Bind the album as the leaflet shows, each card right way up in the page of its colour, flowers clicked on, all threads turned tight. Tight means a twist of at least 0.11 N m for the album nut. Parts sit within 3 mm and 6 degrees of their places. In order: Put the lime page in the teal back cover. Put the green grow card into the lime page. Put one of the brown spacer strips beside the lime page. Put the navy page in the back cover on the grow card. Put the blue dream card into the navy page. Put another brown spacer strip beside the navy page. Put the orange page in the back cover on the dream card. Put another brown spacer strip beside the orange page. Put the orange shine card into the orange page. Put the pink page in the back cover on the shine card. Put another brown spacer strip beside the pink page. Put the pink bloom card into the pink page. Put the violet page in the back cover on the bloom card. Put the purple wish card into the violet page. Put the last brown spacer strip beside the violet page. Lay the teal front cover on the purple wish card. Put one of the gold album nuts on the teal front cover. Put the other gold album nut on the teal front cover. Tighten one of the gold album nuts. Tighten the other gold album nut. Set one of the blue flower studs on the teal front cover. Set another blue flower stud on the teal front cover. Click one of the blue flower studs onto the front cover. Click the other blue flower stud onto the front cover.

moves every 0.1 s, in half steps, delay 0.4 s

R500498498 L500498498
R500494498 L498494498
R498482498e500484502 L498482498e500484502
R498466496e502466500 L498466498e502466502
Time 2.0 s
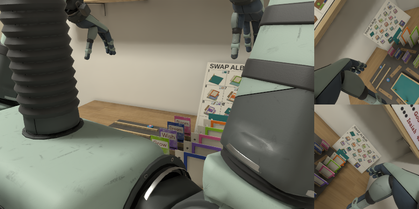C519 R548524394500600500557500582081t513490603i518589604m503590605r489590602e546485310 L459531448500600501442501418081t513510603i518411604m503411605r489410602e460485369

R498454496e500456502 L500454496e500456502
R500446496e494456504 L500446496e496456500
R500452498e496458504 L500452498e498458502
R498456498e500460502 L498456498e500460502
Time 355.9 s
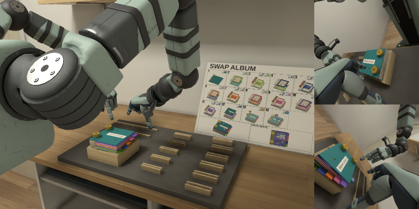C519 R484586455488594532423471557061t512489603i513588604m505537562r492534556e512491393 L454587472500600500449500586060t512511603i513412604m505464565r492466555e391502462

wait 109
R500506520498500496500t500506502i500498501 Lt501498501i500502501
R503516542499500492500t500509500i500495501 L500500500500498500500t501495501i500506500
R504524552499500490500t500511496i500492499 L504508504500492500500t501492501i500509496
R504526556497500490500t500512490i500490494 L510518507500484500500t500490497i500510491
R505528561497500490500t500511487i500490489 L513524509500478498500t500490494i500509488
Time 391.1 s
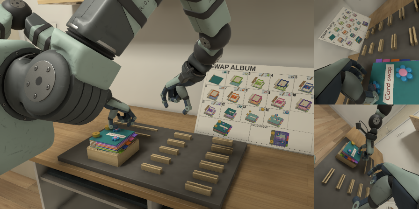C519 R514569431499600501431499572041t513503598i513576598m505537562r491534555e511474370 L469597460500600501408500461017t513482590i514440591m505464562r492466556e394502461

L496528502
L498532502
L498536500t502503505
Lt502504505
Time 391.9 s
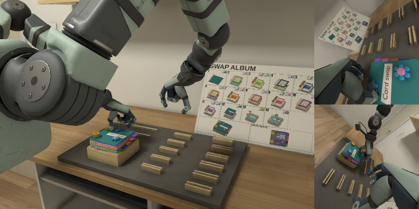C519 R513569431500600501431499572041t513503598i513576598m505537562r491534555e511475370 L468598460500600501408500461016t513480587i514440591m505464562r492466556e395503461

Lt501502503
hold
Lt501502502
L492500497t501506501i500497500
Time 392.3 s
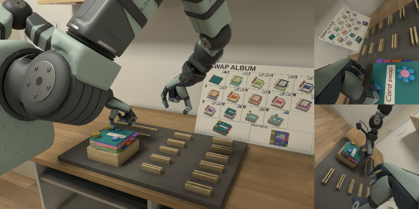C519 R514569432499600501431499572041t513503598i513576598m505537562r491534555e511475370 L469597461499600501408500461019t514483592i514440591m505464562r492466556e395502460

L488476499500502500500t500510501i499493500
L476448504500508498500t499515500i499490501
L449430514500520498500t498510503i499489505
L424434524500532500500t498506505i499491507
L409452531500536500500i500495505
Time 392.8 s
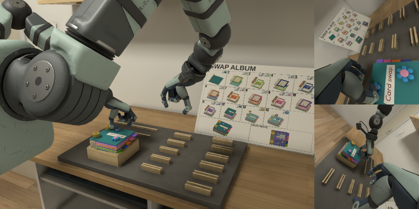C519 R514569431499600501431499572041t513503598i513576598m505537562r491534555e511474370 L469597460499600501408500461019t514483592i514439591m505464562r492466556e395501460

L401470534500534500500e382504501
L399480534500534500500t500499500
L407484533500532500500
L422486526500526500500
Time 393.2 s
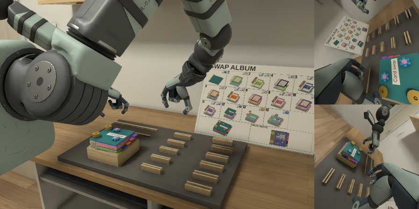C519 R514569431499600501431499572041t513503598i513576598m505537562r491534555e511474370 L459584464499600501403500474039t513497595i512426596m505464562r492466556e379493460

L442490518500518502500
L473496508500510502500
L494500502
hold
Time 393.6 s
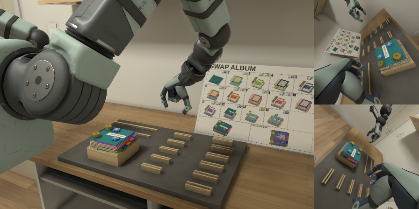C519 R514569432499600501431499572041t513503598i513576598m505537562r491534555e511474370 L438579471500600501400500500040t513497597i513425598m505464562r492466556e354494458

hold
hold
hold
hold
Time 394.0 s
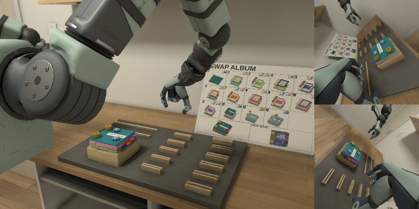C519 R514569432499600501431499572041t513503598i513576598m505537562r491534555e511474370 L430578474500600501400500509040t513497597i513425598m505464562r492466556e348495456

L500498498
hold
hold
hold
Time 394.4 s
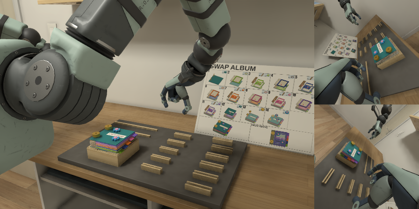C519 R514569432499600501431499572041t513503598i513576598m505537562r491534555e511474370 L430578474500600501400500509040t513497597i513425598m505464562r492466556e348495456

hold
hold
hold
hold
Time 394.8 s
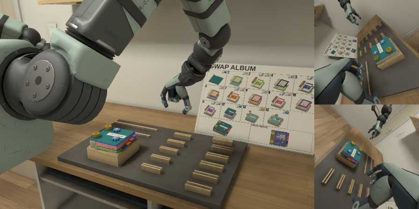C519 R514569432499600501431499572041t513503598i513576598m505537562r491534555e511474370 L430578474500600501400500509040t513497597i513425598m505464562r492466556e349495456

done
